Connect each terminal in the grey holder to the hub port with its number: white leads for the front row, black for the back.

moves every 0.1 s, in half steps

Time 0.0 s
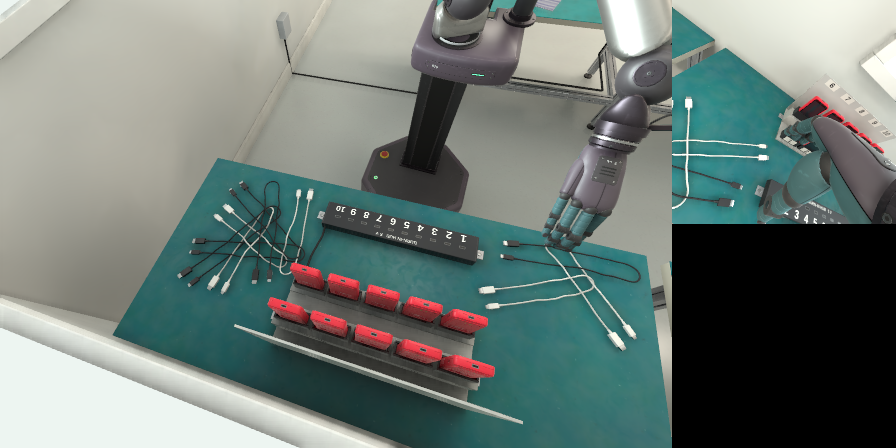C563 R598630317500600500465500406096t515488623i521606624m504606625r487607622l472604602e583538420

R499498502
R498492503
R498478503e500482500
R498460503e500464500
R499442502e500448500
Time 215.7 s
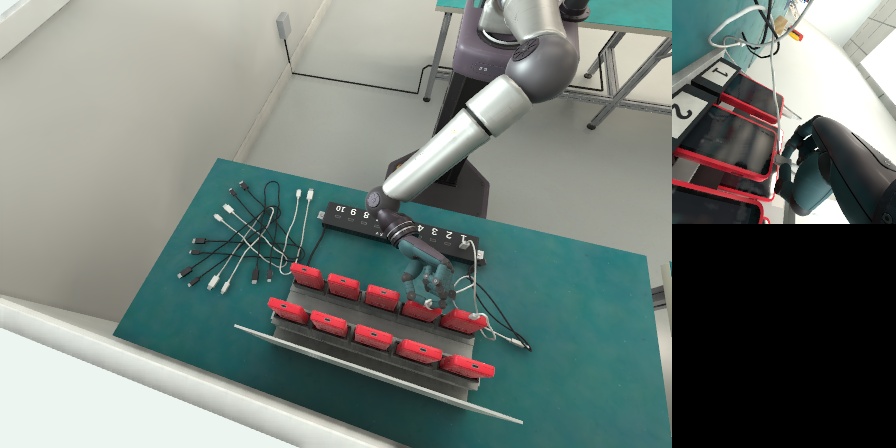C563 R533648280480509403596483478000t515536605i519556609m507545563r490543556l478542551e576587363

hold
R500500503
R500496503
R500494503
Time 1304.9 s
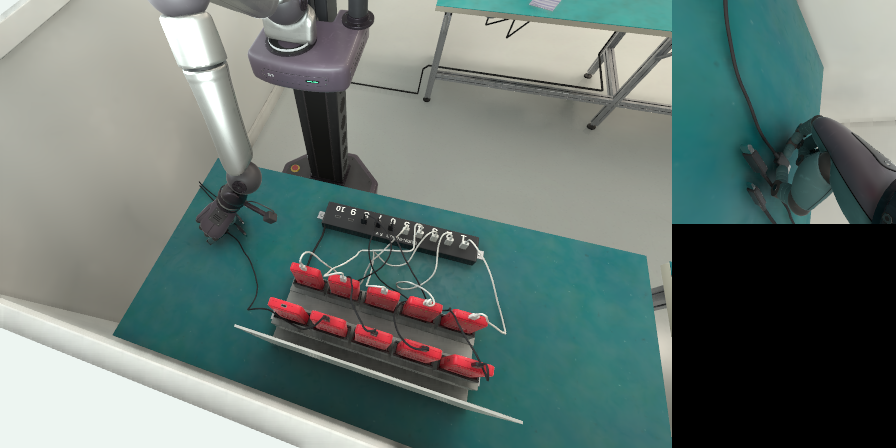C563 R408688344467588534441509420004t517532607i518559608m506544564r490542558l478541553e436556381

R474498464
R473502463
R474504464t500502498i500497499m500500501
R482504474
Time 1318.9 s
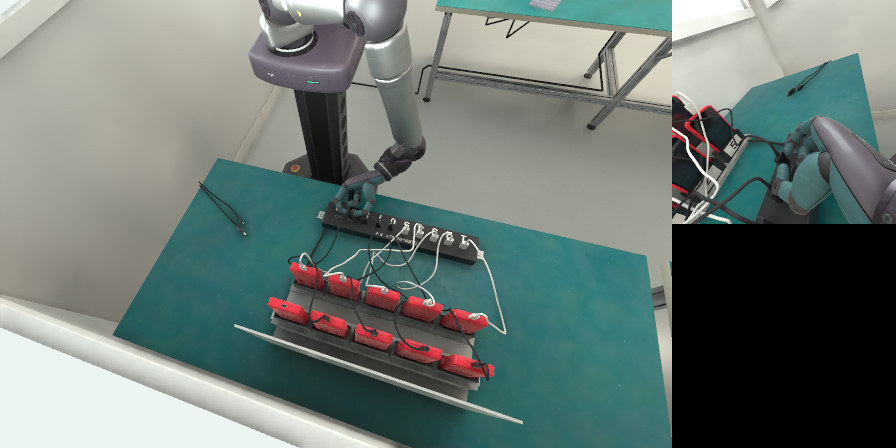C563 R498676344479546414403502525004t517534606i518561608m506545562r490544555l478542551e510571386

R498506503
R498506503
R498506503t501511494
Rt501512493i501490495
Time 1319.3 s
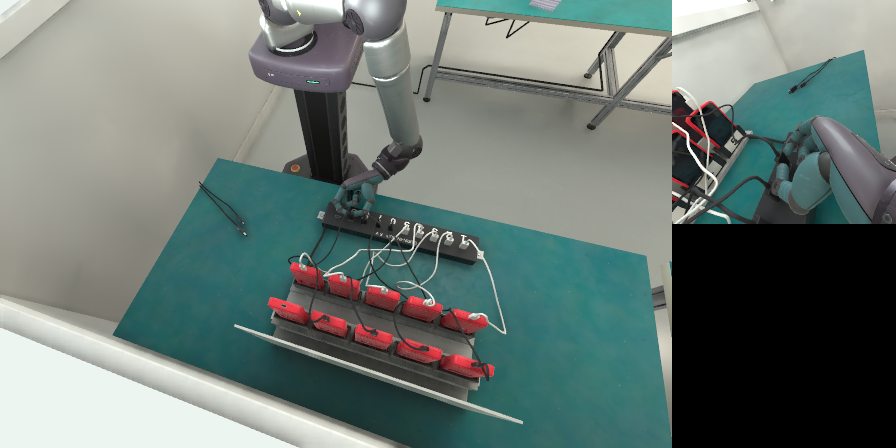C563 R498676344482547414402503521003t518534606i518561608m506545562r490544555l478542551e510570386

R499506502t501514492i502488494
Rt502516491i503486493
Rt502518489i503485491
Rt502519488i503483490r500500501
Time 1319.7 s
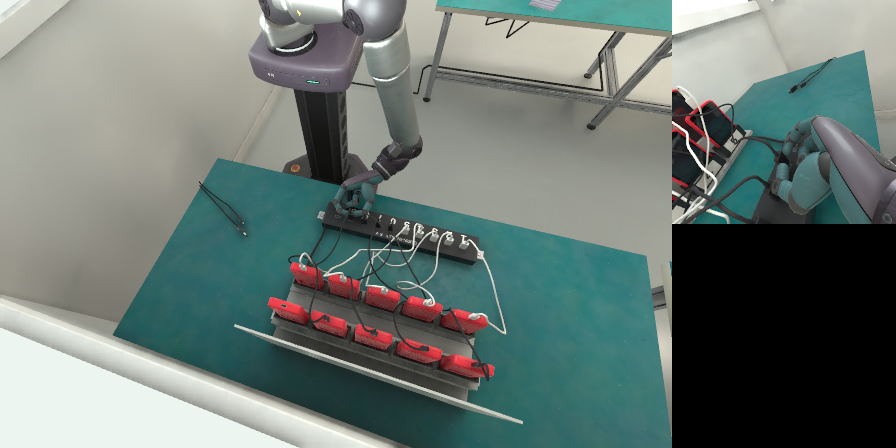C563 R498677344482548414402502521003t518535606i521561608m506545562r490544555l478542551e509571386

hold
hold
hold
hold
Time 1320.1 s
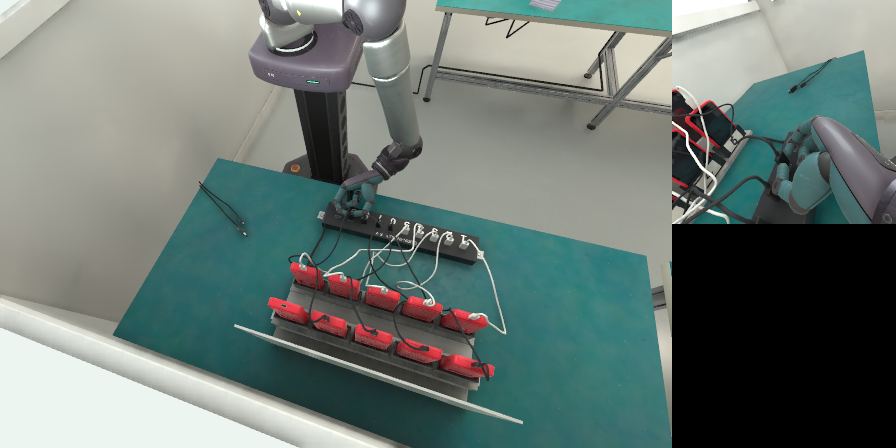C563 R498677344482548414402502521003t517535606i518562608m506545562r490543555l478542551e509571386

hold
R499502502
R499500502
R502500501
R503500502498498499500
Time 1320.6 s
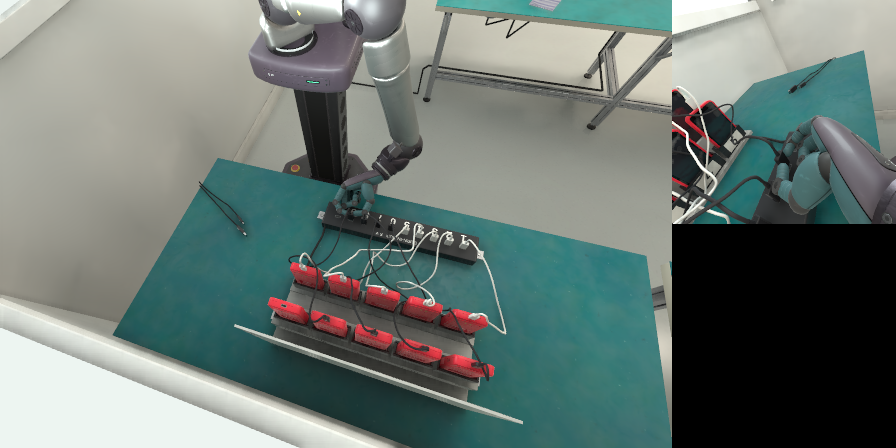C563 R498676344482548414402502521003t517535606i518562609m506545562r490543555l478542551e509570386

R502500501498490499500
R498500499498484499500
R497500498498482499500
R496500499500484500500
